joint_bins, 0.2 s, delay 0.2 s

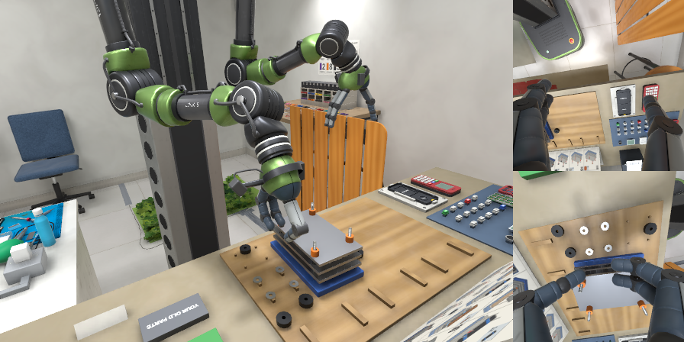R joints -13 1 92 -21 -60 -144, 527 -146 117, -1 2 -100, -95 30 2, 32, tips 0 -25 129, 12 24 130, -12 25 131. L joints 8 -17 127 -33 -86 -129, 371 320 222, 0 0 -100, 44 90 0, 126, tips 0 75 145, 12 -74 147, -12 -74 147. Torso joints 840. Base. Camera 857 -473 429, -71 60 -37, 66 75 -7

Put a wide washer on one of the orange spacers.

136 130 117 140 142 106 48 128 129 127 128 127 128 128 127 128 128 128 128 128 128 128 255 128 128 128 128 128 128 128 128 128 128 128 128 128
